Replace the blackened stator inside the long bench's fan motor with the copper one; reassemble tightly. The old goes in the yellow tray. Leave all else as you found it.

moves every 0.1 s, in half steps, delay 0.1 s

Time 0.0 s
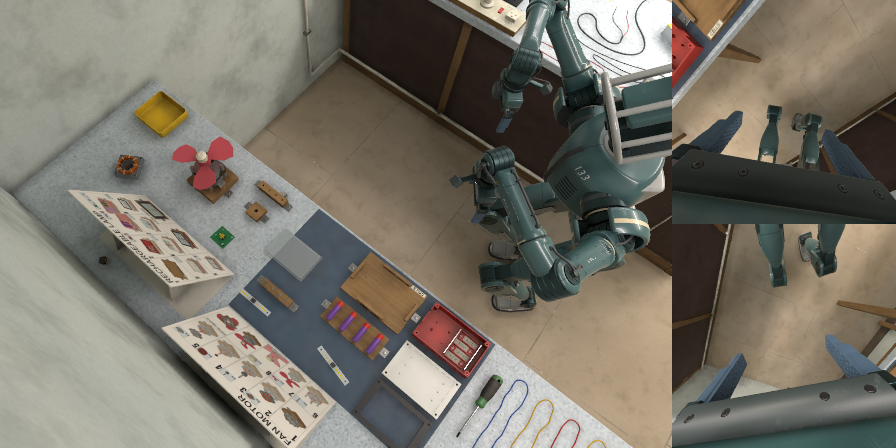C567 R621796461500600500493500400110e653753528 L597804394500600501507499600110e624763325

hold
R500496500 L500496500
R500484500e500484500 L500484500e500484500
R500466500e500466500 L500466500e500466500
R500454500e500456500 L500454500e500454500
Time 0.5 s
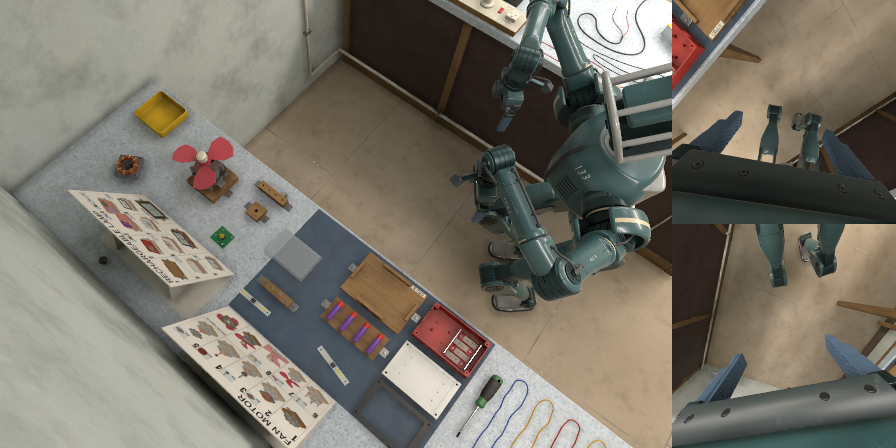C567 R621792461500600500493500400110e653750528 L597800394500600501507499600110e624759325

R500446500e499454498 L500446500e501452502
R500448500e499454498 L500448500e501454502
R500456500e500456500 L500456500e500456500
R500458500e500456500 L500458500e500458500
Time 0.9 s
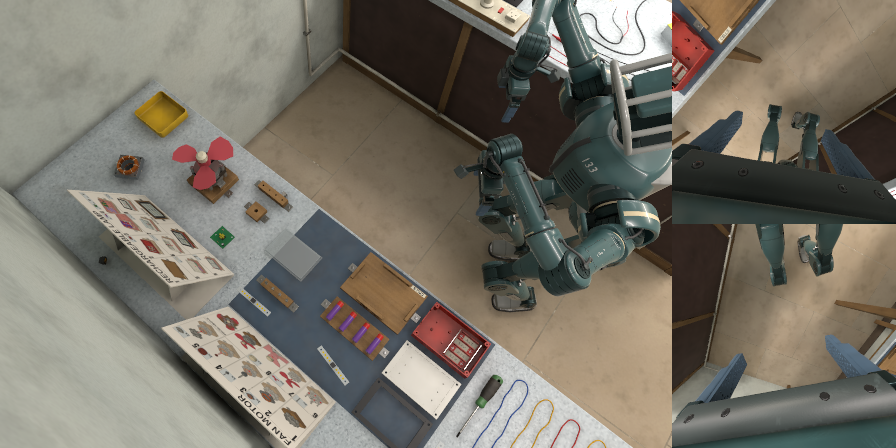C567 R621782461500600500493500400110e653740528 L597789394500600501507499600110e624749325

R500460500e500458500 L500458500e500458500
R500460500e500458500 L500460500e500458500
R500464500e501460502 L500464500e500460500
R500474500e499464502 L500474500e499466498
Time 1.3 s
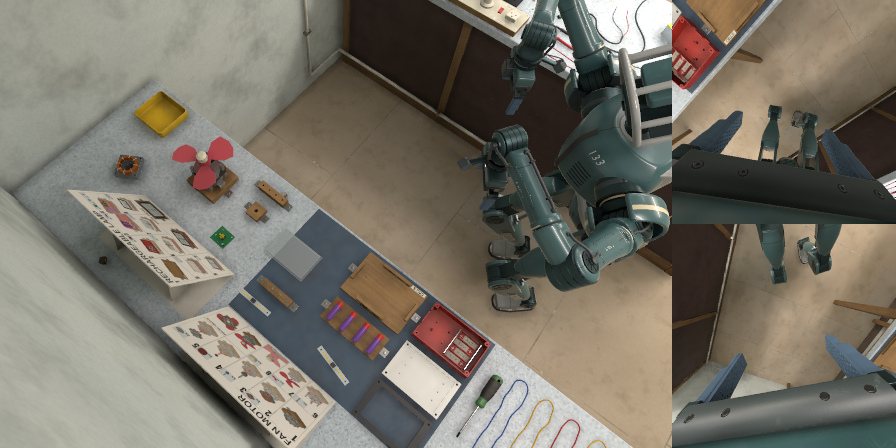C567 R621773461500600500493500400110e653731528 L597781394500600501507499600110e624740325

hold
L500498500
hold
R500496500
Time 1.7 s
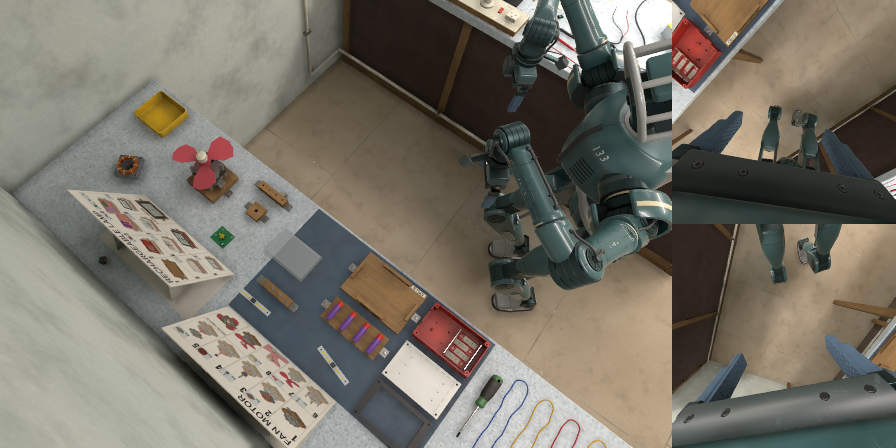C567 R621772461501600500493500400110e653729528 L597779394500600501507499600110e624738325

hold
hold
B502501505
B505502513
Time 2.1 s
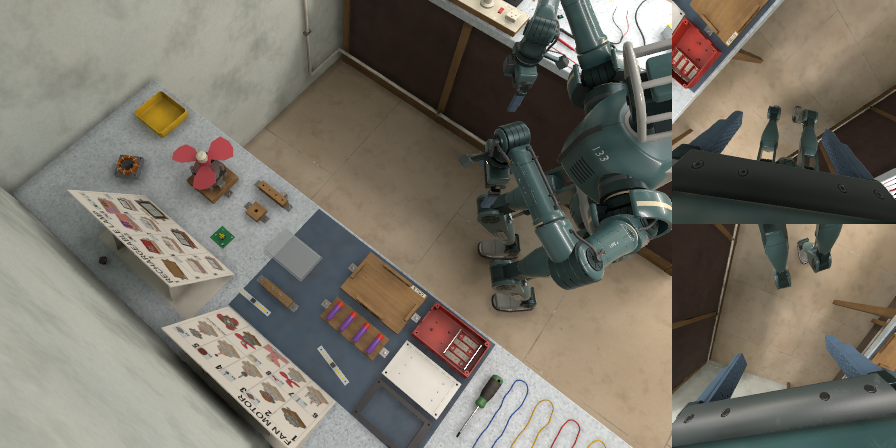C567 R621772461500600500493500400110e652729528 L597779393499600501507499600110e624738324

B509503521
B512505529
B515507538
B518508546
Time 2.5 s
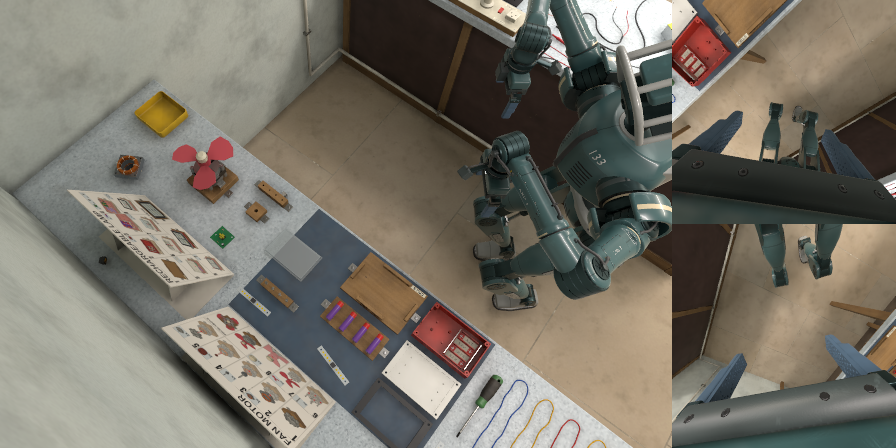C567 R613772453500600500502500400110e638729522 L595779383499600500498500600110e628738317

B521509552
B523510559
B525511565
B527512570
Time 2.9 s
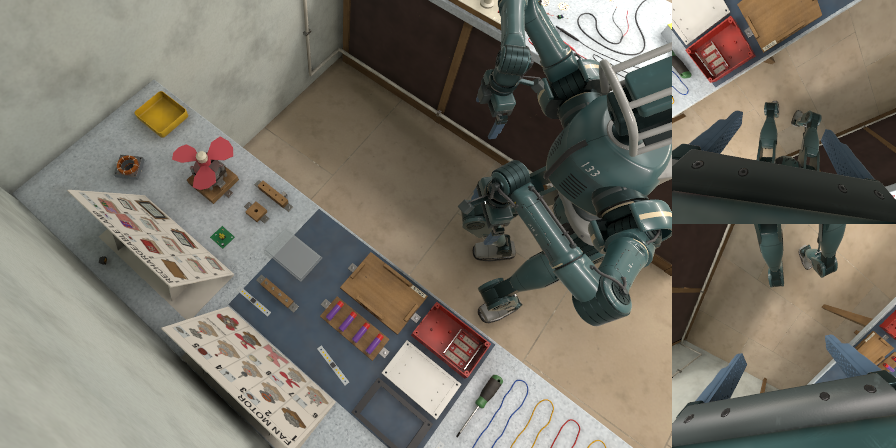C567 R598772434500600500519500402110e612729506 L593779362499600500481499598110e636738302

B529514574
B531515578
B532515581
B532515583
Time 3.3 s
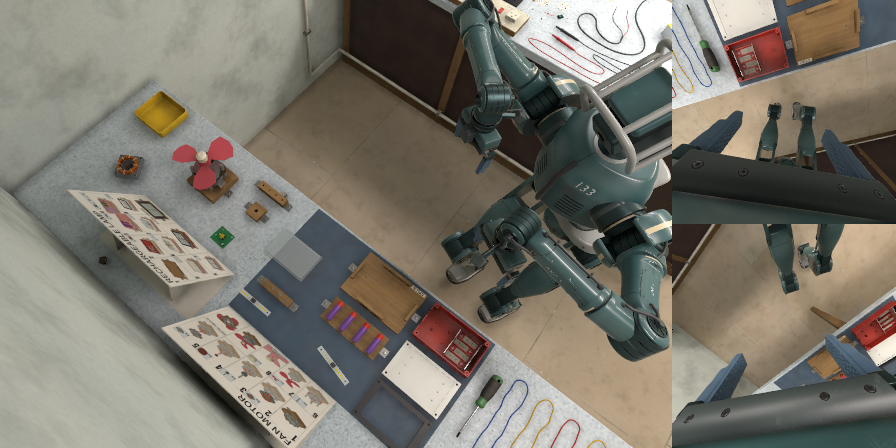C567 R584772405501600500541500409110e581729479 L595779334499600500459499591110e651738285

B532515584
B532515585
B533515584
B532515582
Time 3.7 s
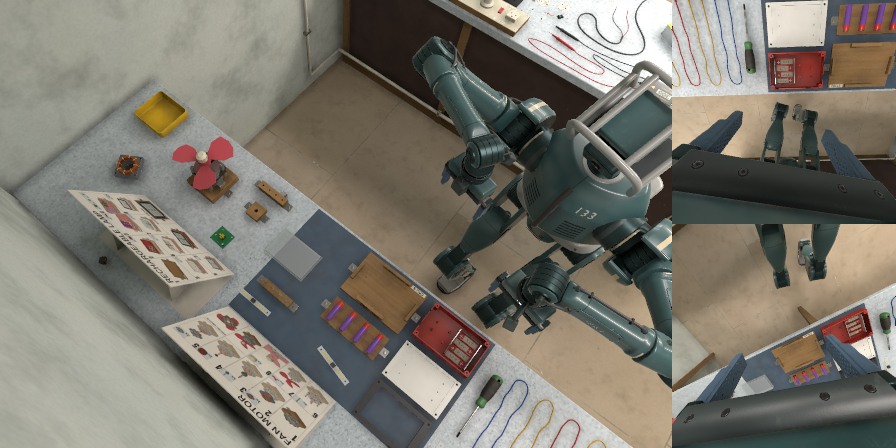C567 R577772371500600500562500422110e556729441 L606779305499600500438499578110e672738272

B531515580
B530514577
B528513572
B526512567
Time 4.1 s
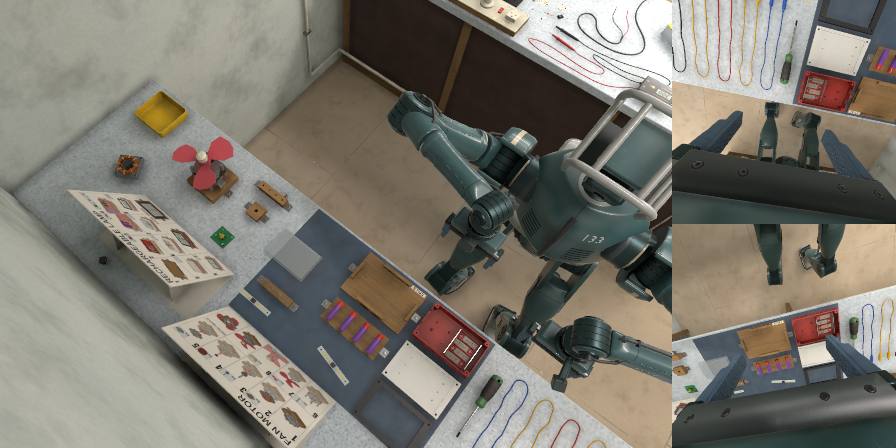C567 R579772339500600501578500438110e541729403 L621779281499600500422499562110e693738264

B524511562
B522510556
B520509550
B517507542
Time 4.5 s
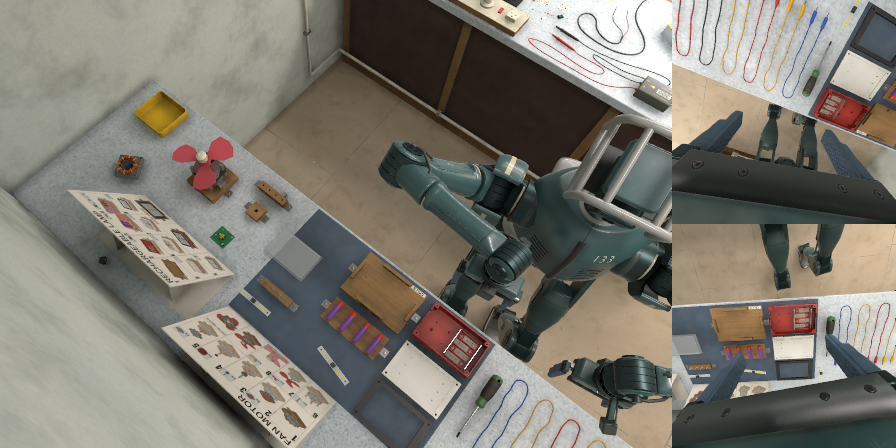C567 R585772316500600501588500452110e537729372 L636779266499600500412499548110e710738262

B513505534
B510504526
B507503518
B504501509
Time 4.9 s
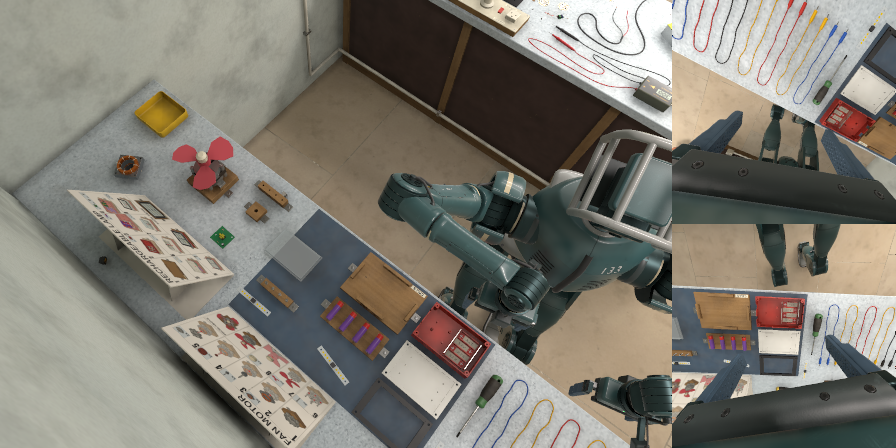C567 R589772305500600501591500459110e536729358 L644779260499600500409499541110e718738261

hold
hold
hold
hold
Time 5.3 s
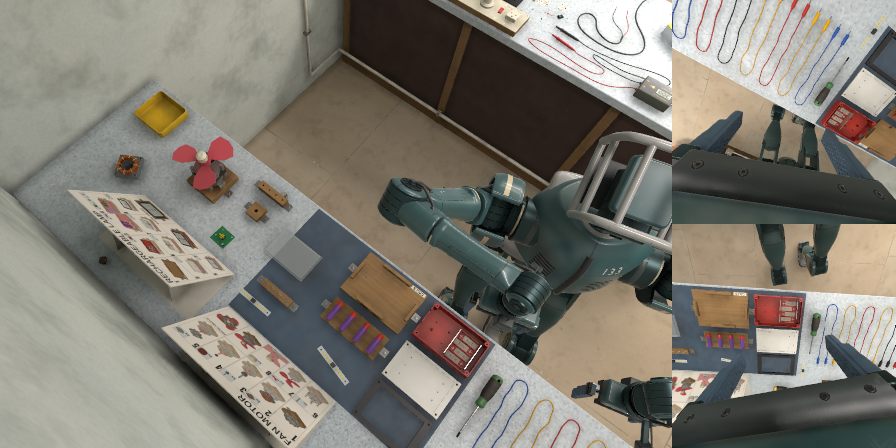C567 R589772305500600500592500460110e536729357 L644779260499600500408499540110e718738261

hold
hold
R506522490500502500460
R510546477500506500460
R516568465500508500460
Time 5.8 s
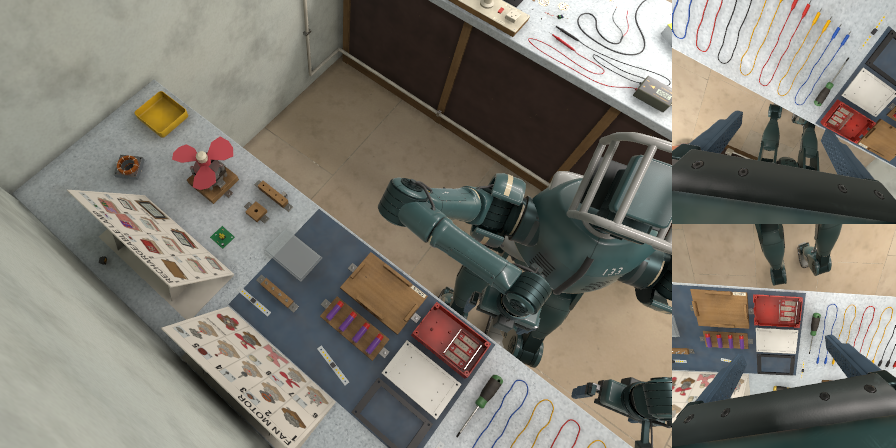C567 R589775303500600500591500459102e536730354 L644779260499600500408499540110e718738261

R520582458500510500460e509512454
R521590455500512500463e514512449
R521590455498512501500e515516446
R521590455498510501500e514522443
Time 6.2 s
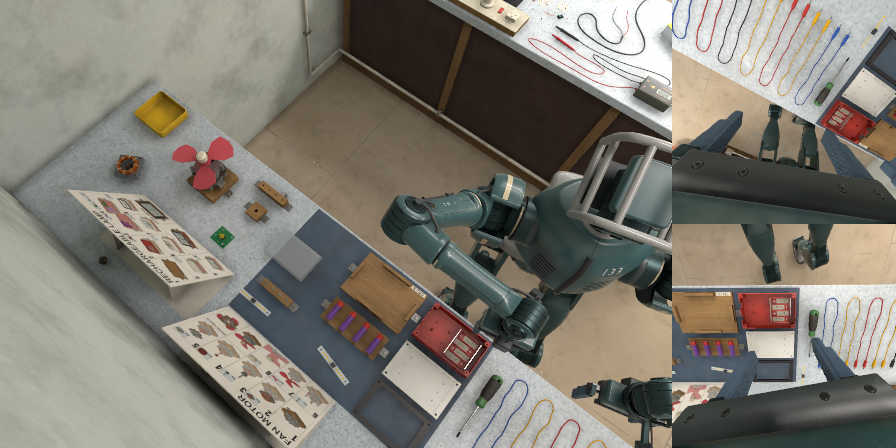C567 R594792294500600501588501452066e539733343 L644779260499600500408499540110e718738261

R521590455498510499500e518526442
R521590453498512499500
R521590453500512500500
R523590453500512500500
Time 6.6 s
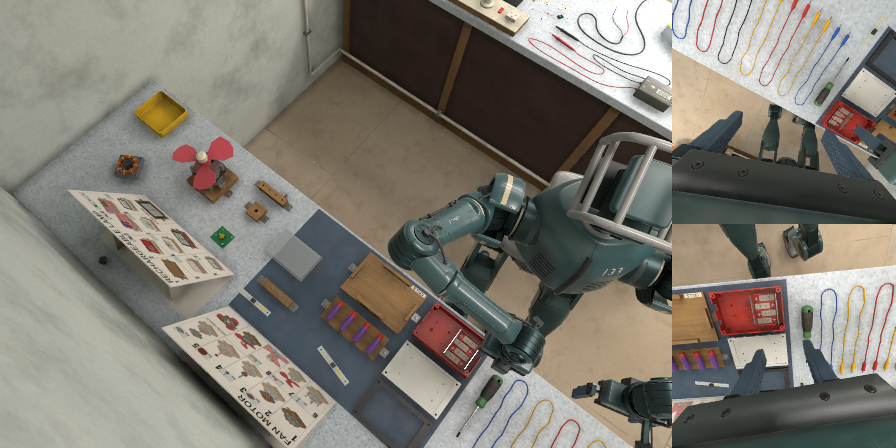C567 R598811285500600500583500445051e543739330 L644779260499600500408499540110e718738261

R523590453498512501500
R521588455498512499500e531538446
R520584458498510499500
R515570463498508501500
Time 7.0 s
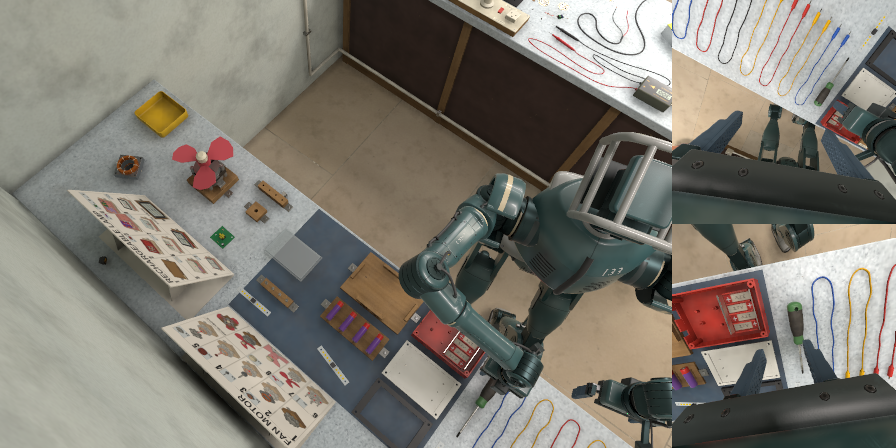C567 R603831276500600501578500438051e550748318 L644779259499600500408499540110e718738261

R511550472500506500500
R506526484
hold
hold
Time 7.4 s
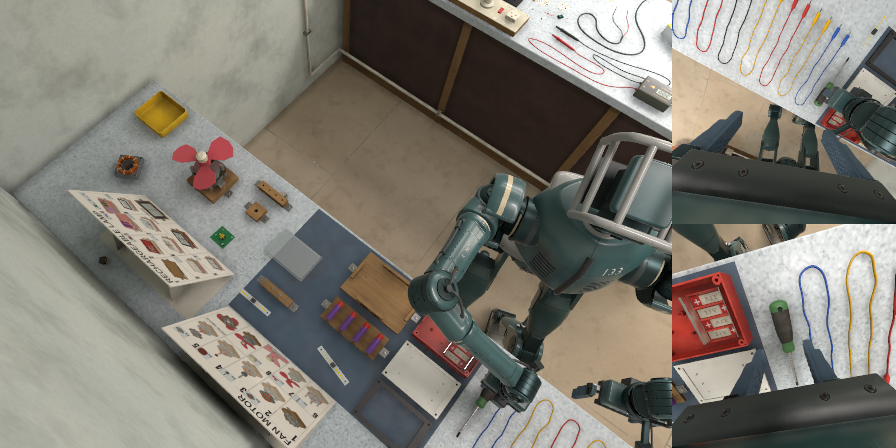C567 R605840271500600501576500435051e553753314 L644779259499600500408499540110e718738261

hold
hold
R509514510
R517530518500502500500
R520542520
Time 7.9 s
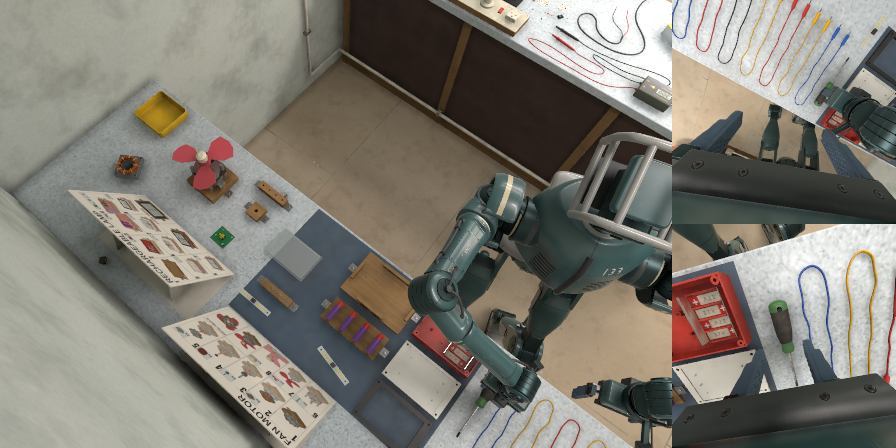C567 R606842272500600500576500435051e554754313 L644779260499600500408499540110e718738261

R514548515
R508554508
R503552503
R500546500
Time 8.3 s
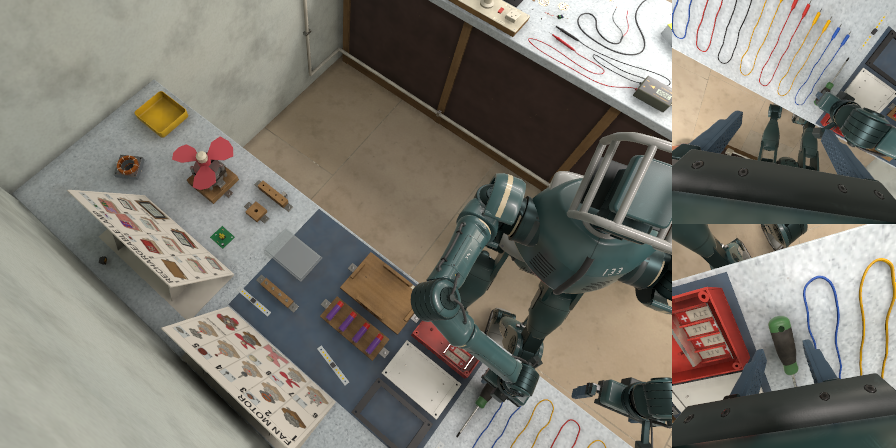C567 R608852275500600501576500435051e555759311 L644779260499600500408499540110e718738261

R500538500e508516492
R500522500
R500508500
hold
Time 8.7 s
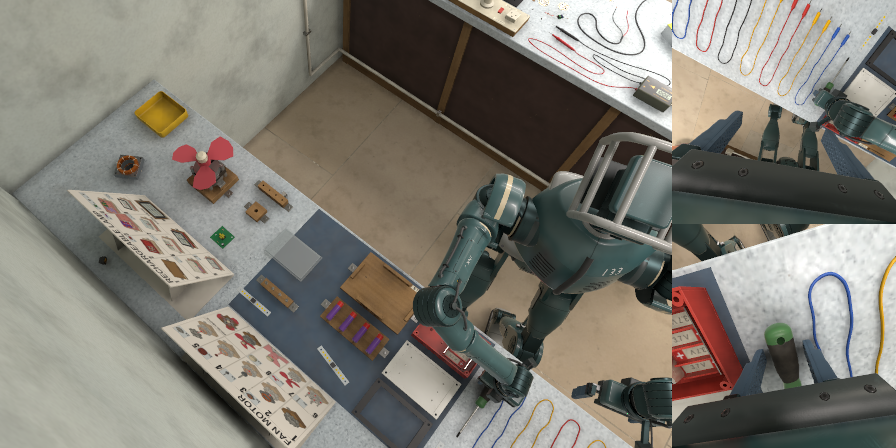C567 R609859275500600500576500435051e557762309 L644779259499600500408499540110e718738261

hold
R500500500498500501460 L500500500500500500460
R500498500498500501460 L500500500500500500460
R500498500500500500460 L500500500500500500460
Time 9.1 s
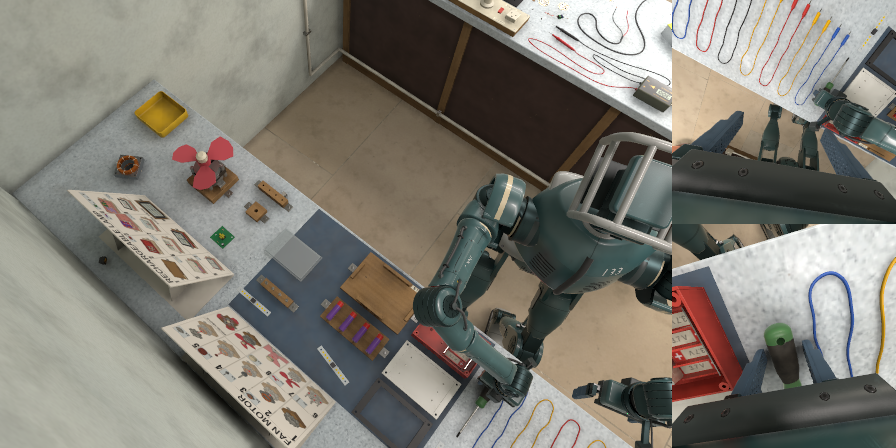C567 R608859275500600499576500435041e557762309 L644779260499600500408499540098e718738261

R500500500502500499460 L500500500500500500460
L500500500500500500463
hold
hold
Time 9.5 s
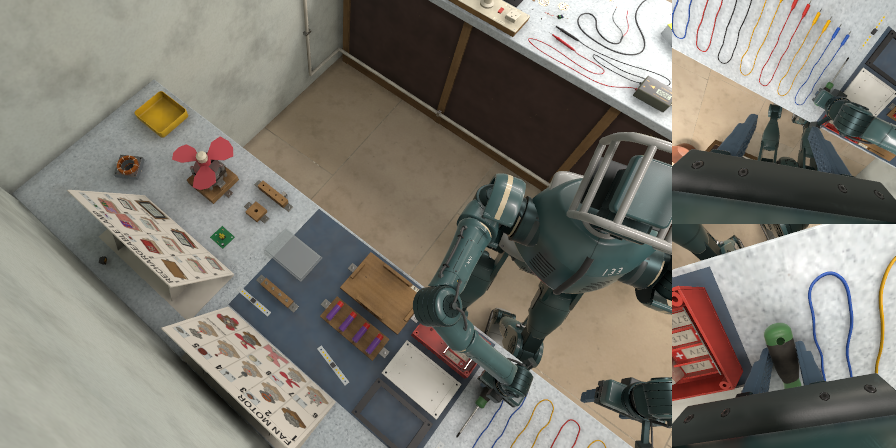C567 R609858275500600500576500435033e557762309 L644779260499600500408499540062e718738261

hold
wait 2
R500496500 L500500500500502500500
R500474500 L496496501500514500500
R500446500 L494490502500530500500
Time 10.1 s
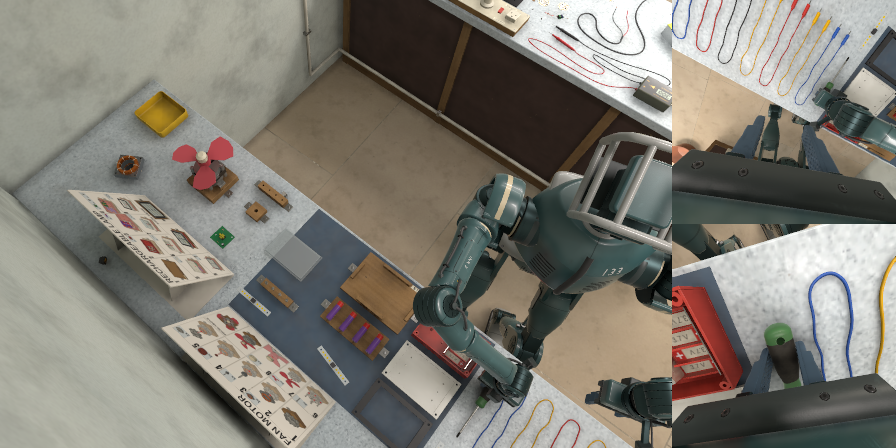C567 R609858275500600501576500435033e556761310 L644779260499600500409499542052e718738261

R500418500 L490486503500544500500
R500400500 L488484501500554500500
R500392500500502500500 L488480501500558500500
R500392500e493440529 L486480504500558500500e483498498
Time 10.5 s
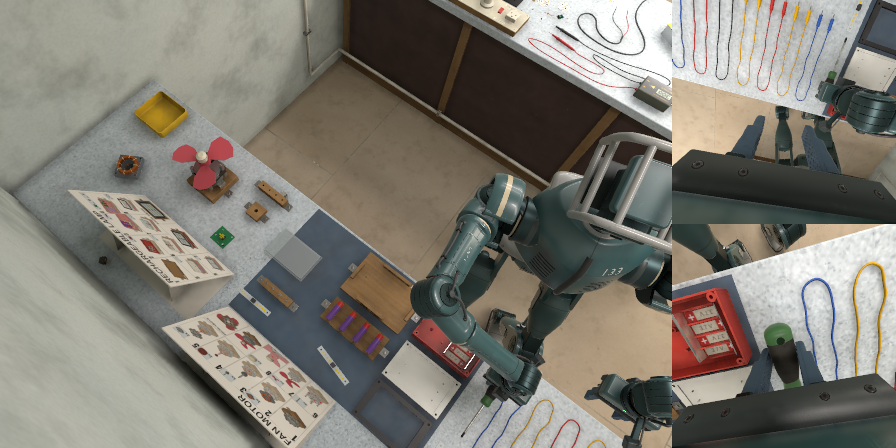C567 R608840275500600500576500435033e553750315 L642776260499600500428500570052e715739260

R501392502e495442530 L486482504500558500500e481496499
R501394502499504498500e494450531 L488482501500558500500e481496499
R500408500500522492500e486464533 L488482501500558500500e485484506
R498422499500540484500e479474537 L486480502500560500500e486482508
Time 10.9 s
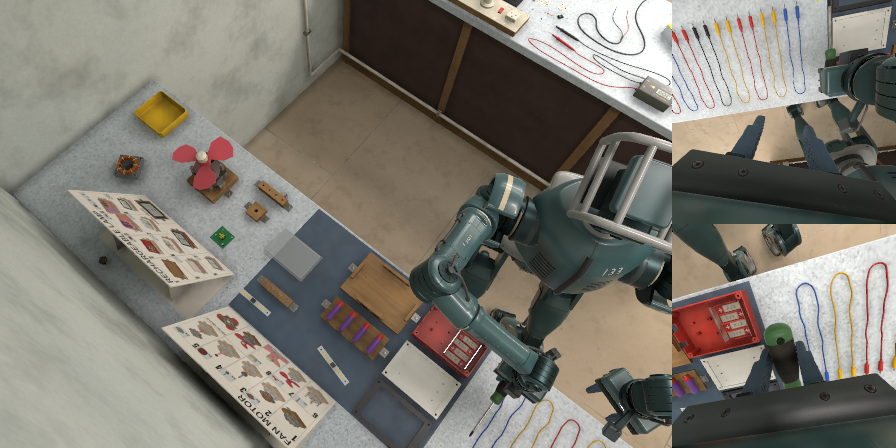C567 R608817275501600500573499432033e551740322 L640772260499600500464500593052e711737260

R498432501498548478500e471480541 L486480504500560500500e483488505
R500434500499550473500 L488482503500558500500e486484508
R504442499502544467500 L488482501500558500500e486484508
R506448498502536458500 L488480501500558500500e486484508
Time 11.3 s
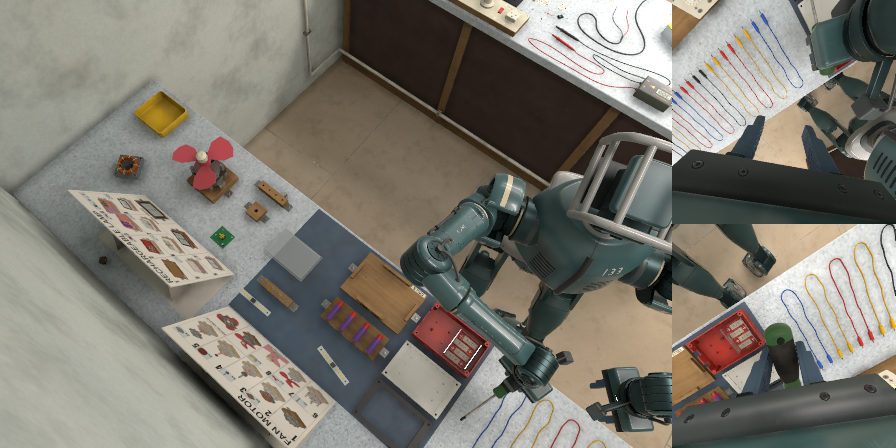C567 R608802275518598496544488411033e545737330 L637768261500600500507500600052e708734262

R506450498502534454500 L486480502498558501500e488482509
R506450498502532452500 L486482502497558503500e491490506
R508450500504530451500 L486482504497558505500e490500501
R506452498506526451500 L486482502498558507500e491502498
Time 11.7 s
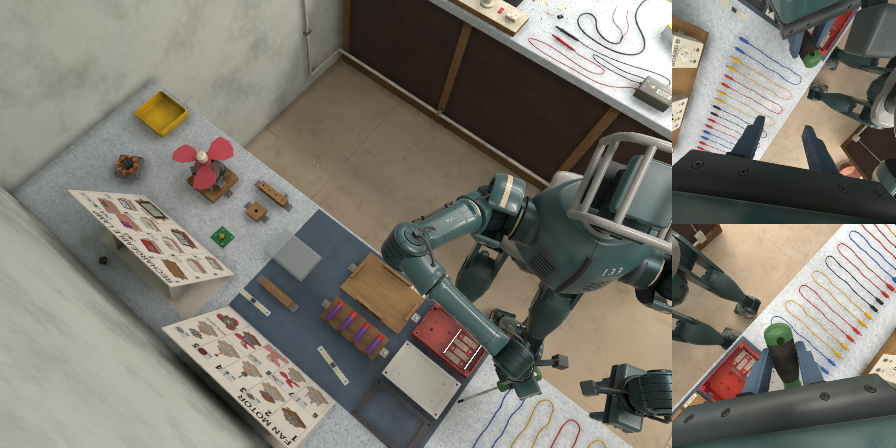C567 R610792275548587489515480403033e535743340 L634764261498600499548502588052e706732263

R506456500507520449500 L486482502498558507500e497490505
R506458500506516445500 L486482502498558507500e497490505
R506458500508514444500 L486480502498560507500e492498502
R506456498508514444500 L484482502497560505500
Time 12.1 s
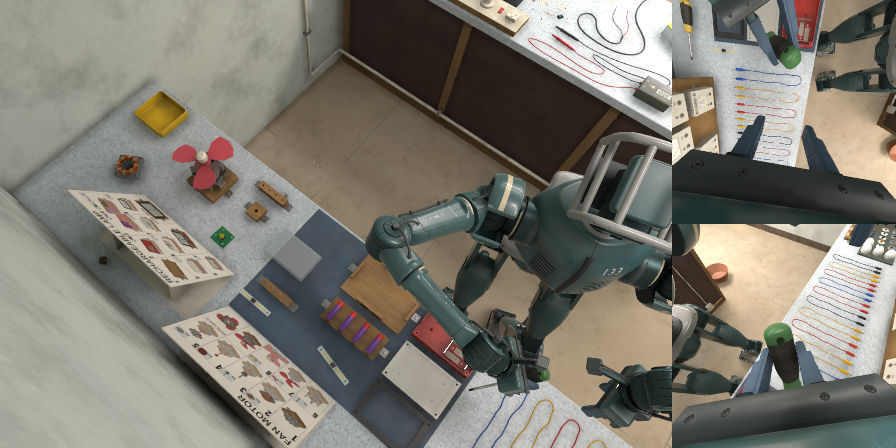C567 R611782275576563484493484402033e528754346 L631760262493600499580506560052e705731263

R504456499508514444500 L485482504495558505500
R502458499507512447500 L485484504496558507500
R500466500505510457500 L487486505498558507500e494498500
R502476499506508467500 L485488506498558507500e496488507
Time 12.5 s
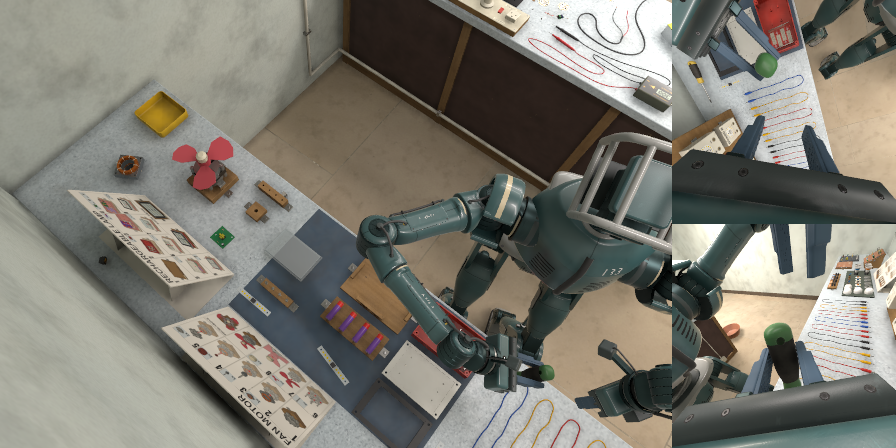C567 R612773274593530479479495402033e524765351 L628756262488599500597511520052e702732263

R500486500504504482500 L486488508498558507500e493494504
L480490511497554505500e483504498
L458496530499536502500e461498502
L436502548499516502500e445490510
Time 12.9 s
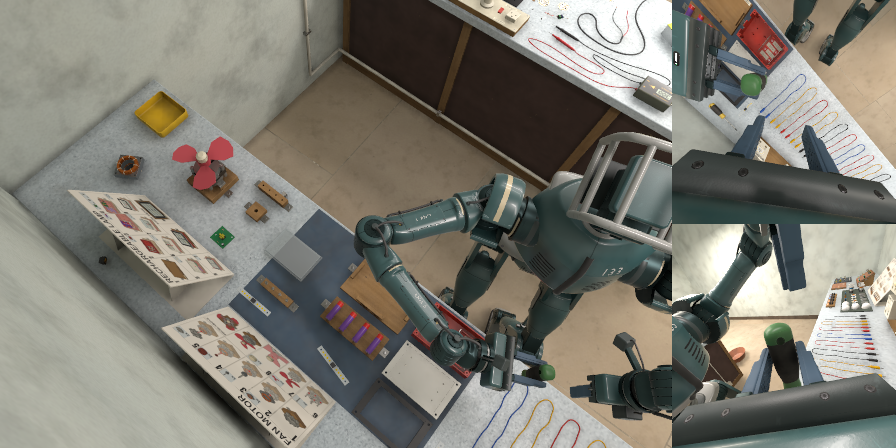C567 R612771274595521477476500403033e523767352 L624754264485599504597515480052e698731263

R501500502 L435506552e446490514
L453508541e460494513
L476506521
hold
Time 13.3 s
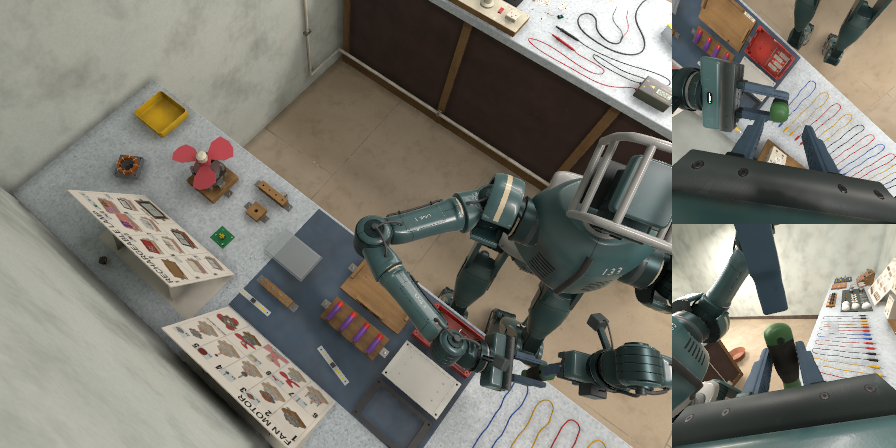C567 R612771274595521477476500403033e523767352 L612755274485599504596516476052e689730266

L500500500
hold
hold
B500499500
B500497499
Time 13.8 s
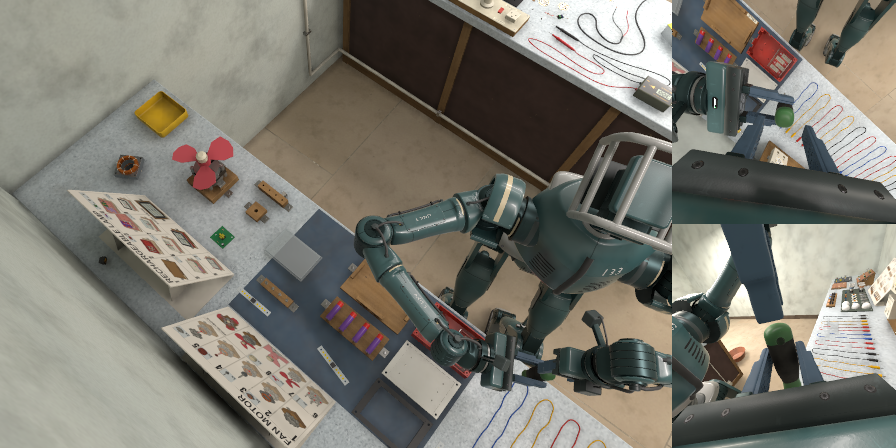C567 R612771274595521477476500403033e523767352 L612755274485599504596516477052e689730266

B500496498
B500494498
B499493498
B499491497
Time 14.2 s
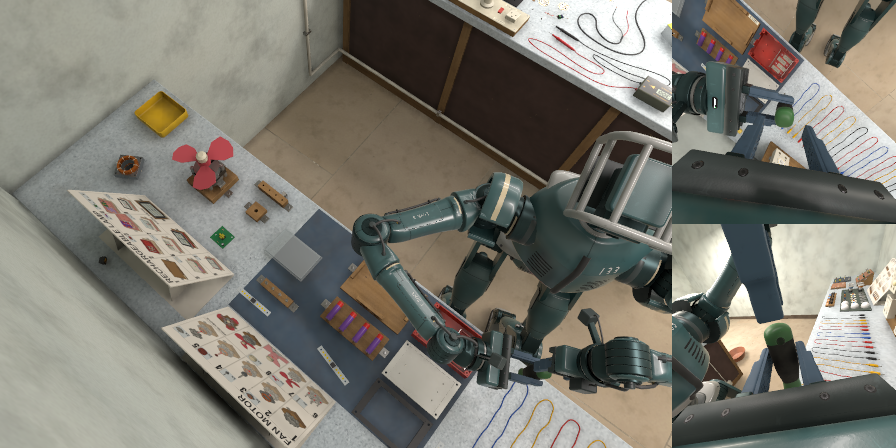C567 R610771276595521476476500403033e521767354 L609755275485599504596516476052e686730267

B500490497
B500490497
B500490497
B500490496
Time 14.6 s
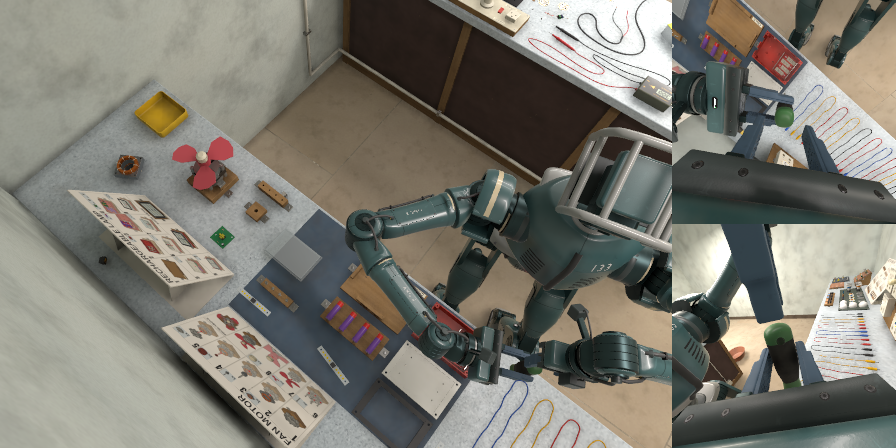C567 R605771278595521475475500403033e517767357 L604755278485599504596516475052e681730268

B500490497
B499491497
B499492497
B500494498
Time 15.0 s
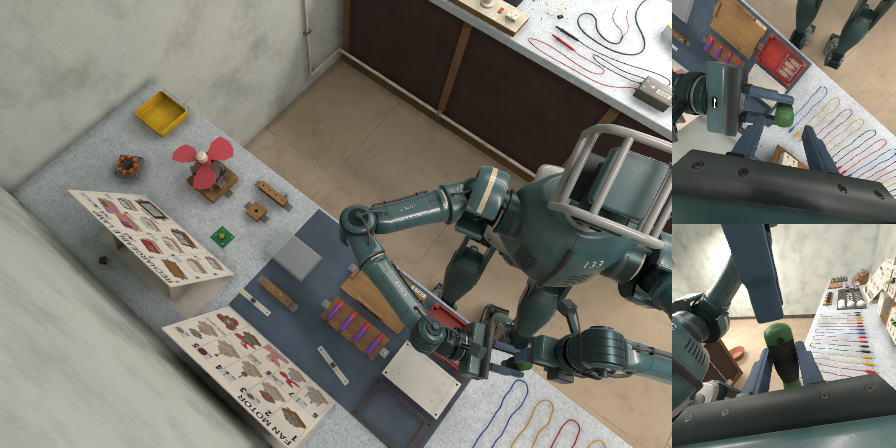C567 R600771280594521475474500403033e513767360 L600755280485599504595516474052e677730270

B500495499
hold
hold
hold
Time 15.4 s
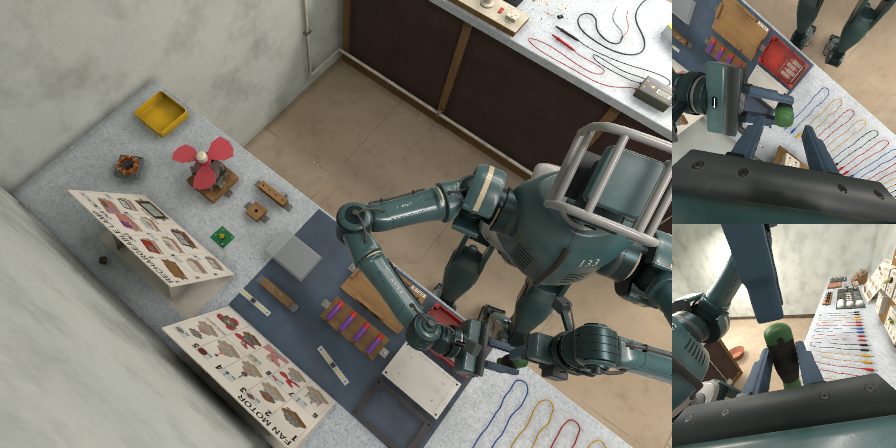C567 R599771281594521474474500403033e512767361 L598755281485599504595516474052e676730270

hold
hold
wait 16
B499499499
B495494497
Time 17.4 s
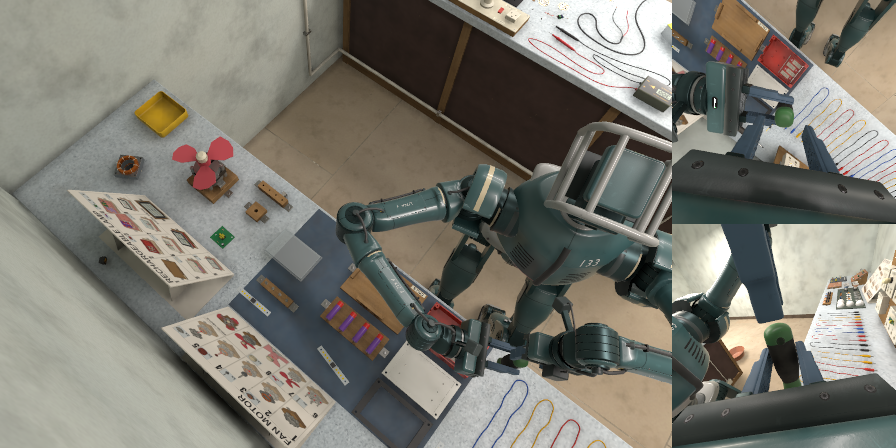C567 R599771281594521474474500404033e512767361 L599755281485599504595516474052e675730270

B489487494
B482480491
B477474488
B473470486
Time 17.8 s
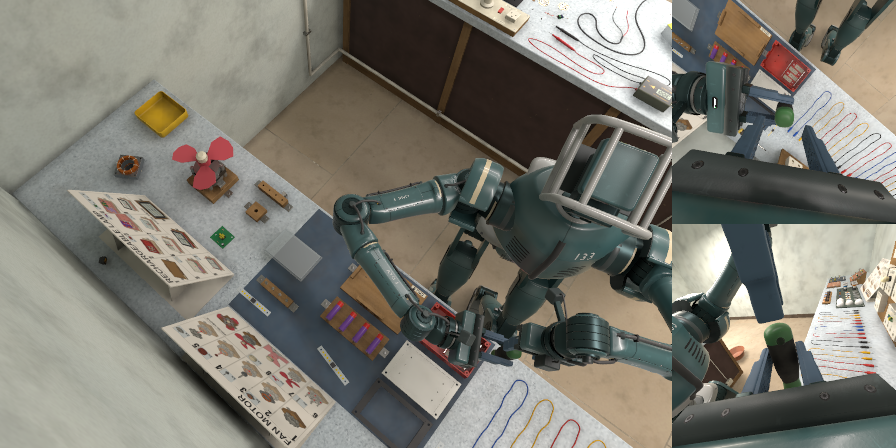C567 R594771289594521473472500404033e508767374 L594755289485599505595516472052e669730279

B471468485
B470467485
B472469486
B475472487
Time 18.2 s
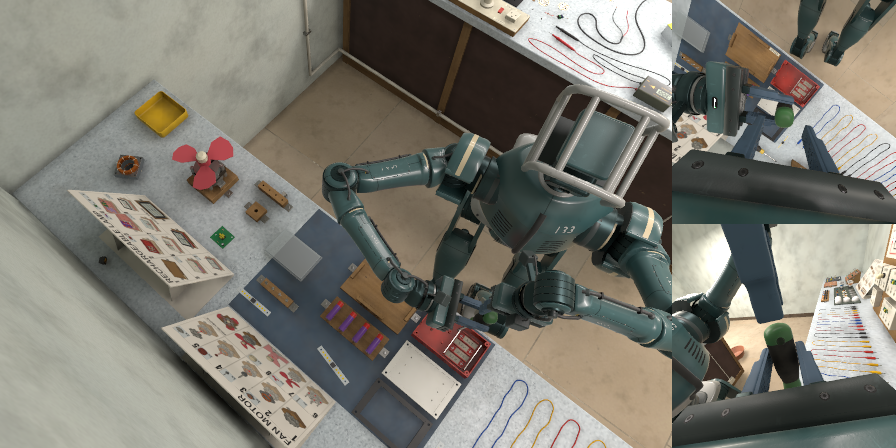C567 R584771309592521468468500405033e502767397 L583755309485599505593516468052e658730295

B480478489
B486484493
B493491496
hold
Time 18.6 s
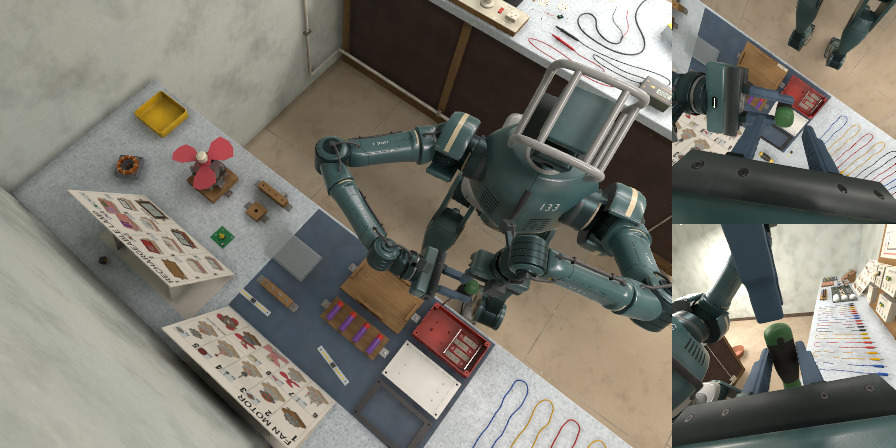C567 R577771322592521466465500406033e498767409 L577755322485599505593516465052e652730304

B501499499
B501497499
B501493498
B501491497
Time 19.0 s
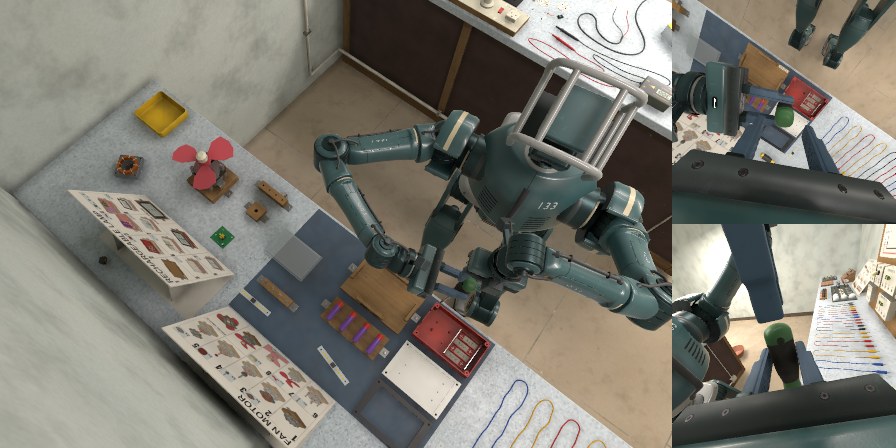C567 R576771322591521465465500406033e497767410 L576755321485599506592516465052e651730304

B501489497
B501486496
B502484495
B502482495
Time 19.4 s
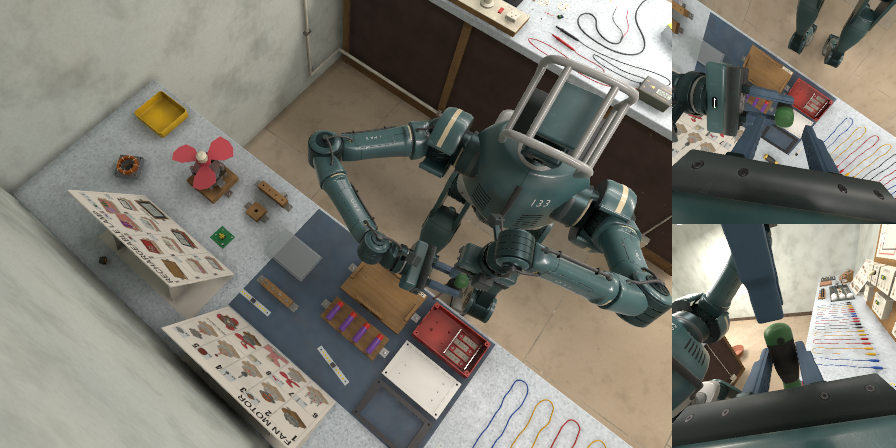C567 R571771324591521464464500407033e492767414 L570755324485599506592516464052e644730306

B502481494
B503479493
B503477493
B503475493
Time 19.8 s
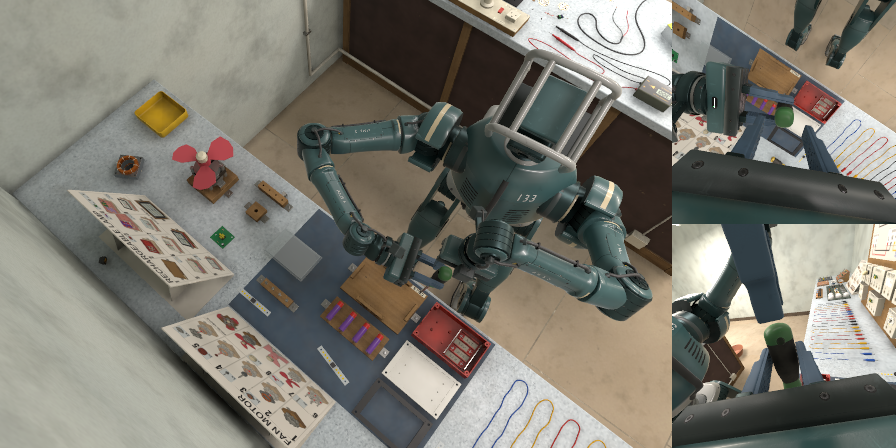C567 R561771329590521463462500408033e484767420 L561755329485599506591516462052e634730309

B503473492
B504471491
B504470490
B504468490
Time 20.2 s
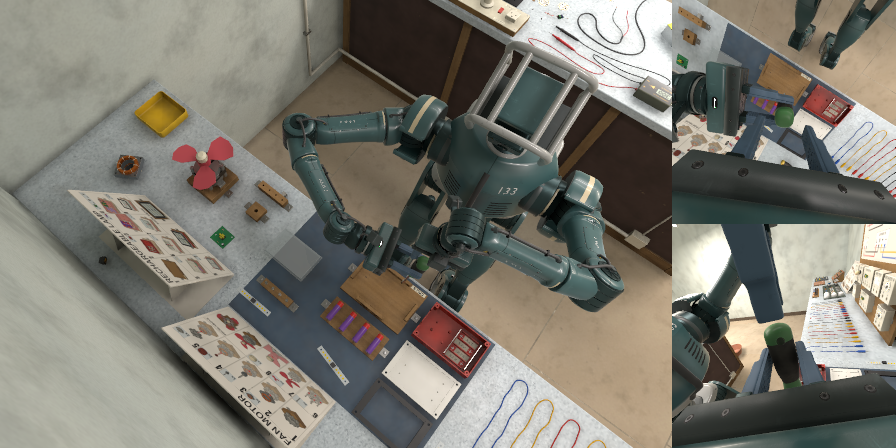C567 R549771336589521461460500408033e473767429 L548755335485599506590516460052e621730314

B504467490
B505466490
B505465489
B505463488
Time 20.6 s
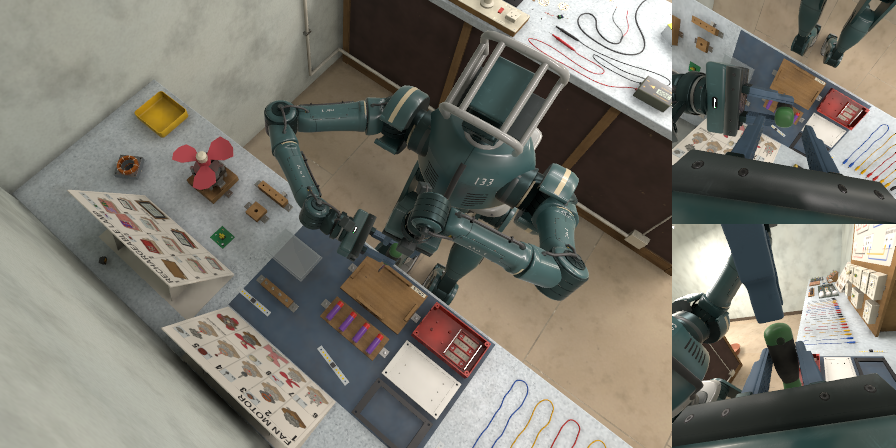C567 R533771344588521458457500410033e461767439 L533755344486599507589516457052e604730320

B504462488
B505461488
B505461488
B505460488
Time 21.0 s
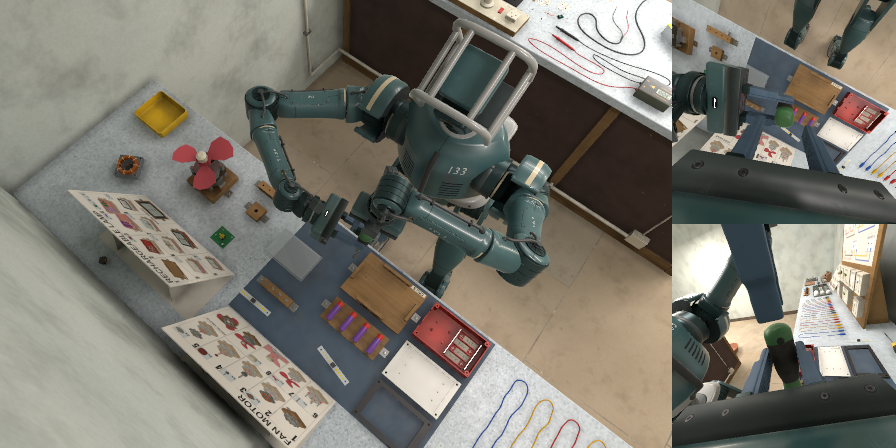C567 R516771354587521455454500411033e447767452 L516755354486599507587516454052e586730328

B505459488
B505459487
B505459487
B505459487
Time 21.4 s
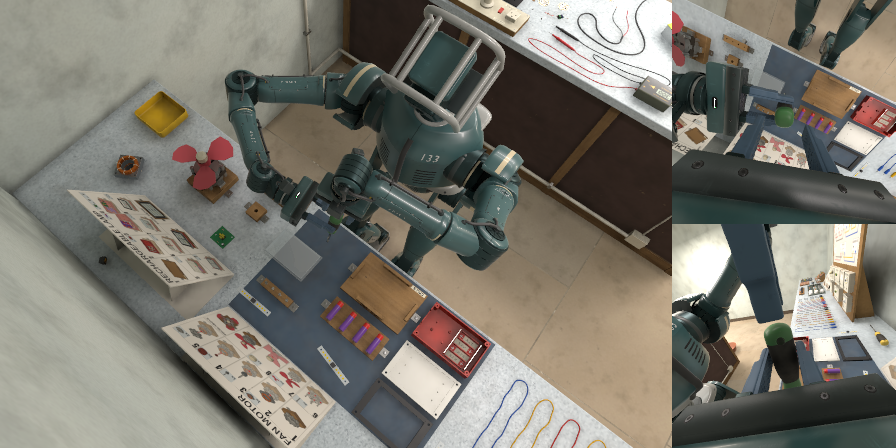C567 R498771365585521451450500413033e433767466 L498755365486599508586516451052e567730337

B505458487
B505458487
B505459487
B505459488
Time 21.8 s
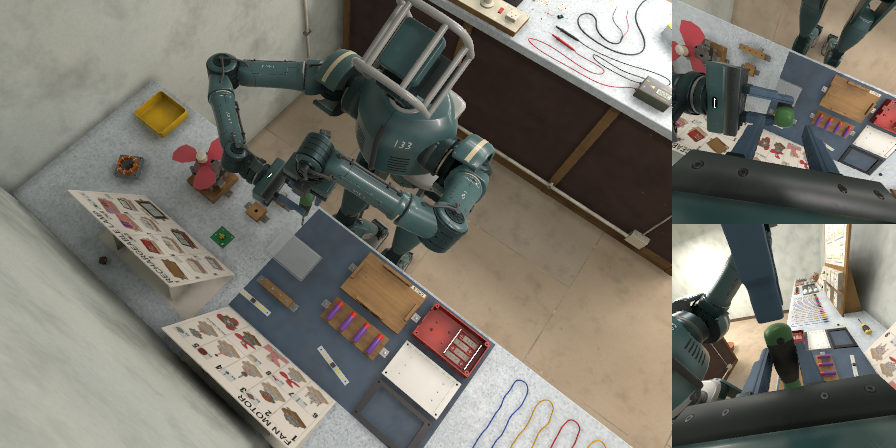C567 R481771378583521448447500415033e419767481 L480755378487599508584516448052e548730347

B505460488
B505460488
B505461487
B505461488
